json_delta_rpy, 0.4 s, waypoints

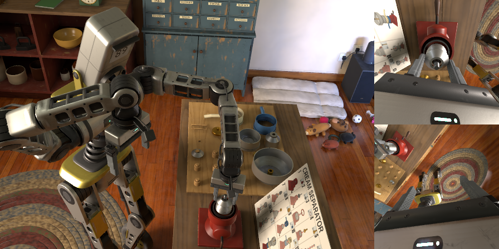R 354 -192 1330, 0 0 -100, 0 -100 0, 110. L 509 103 967, 0 0 -100, -94 -35 0, 56. Base. Camera 840 -676 2036, -41 63 -66, 82 57 4

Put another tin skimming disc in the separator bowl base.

{"left": {"position": {"x": 0.0, "y": 0.1, "z": -7.2}, "rotation": {"roll": 0.2, "pitch": -0.3, "yaw": 0.0}, "grip": 0.49}}
